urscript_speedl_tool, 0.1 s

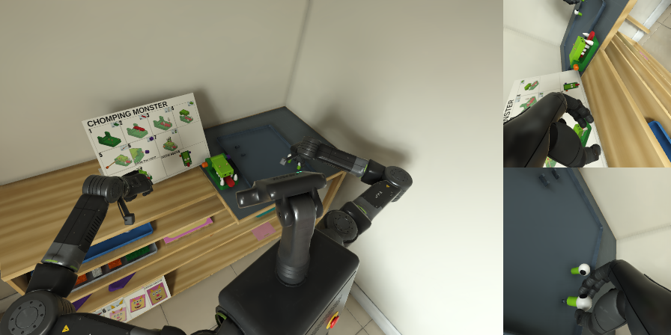R 310 801 887, 40 91 15, -35 0 94, 21, tips 15 27 124, 24 62 126, 6 63 125, -10 41 59, -22 41 53. L -299 760 606, -33 88 34, -71 0 -70, 34, tips 15 -22 124, 23 -71 125, 6 -72 125, -10 -40 66, -22 -39 59. Base. Camera 1663, 8 69 72, 99 -12 0

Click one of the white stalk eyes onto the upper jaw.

speedl(in_tool([0.078, 0.034, -0.132, -0.39, 0.00, -0.83]), a=5) # right
rq_move(239) # right
set_thumb([0.000, 0.000, 0.000]) # right
set_index([0.000, 0.000, 0.000]) # right
set_middle([0.000, 0.000, 0.000]) # right
set_ring([0.000, 0.000, 0.000]) # right
set_little([0.000, 0.000, 0.000]) # right
speedl(in_tool([0.000, 0.000, 0.000, 0.00, 0.00, 0.00]), a=5) # left
rq_move(163) # left
set_thumb([0.000, 0.000, 0.000]) # left
set_index([0.000, 0.000, 0.000]) # left
set_middle([0.000, 0.000, 0.000]) # left
set_ring([0.000, 0.000, 0.000]) # left
set_little([0.000, 0.000, 0.000]) # left
set_base([0.000, 0.000, 0.00])
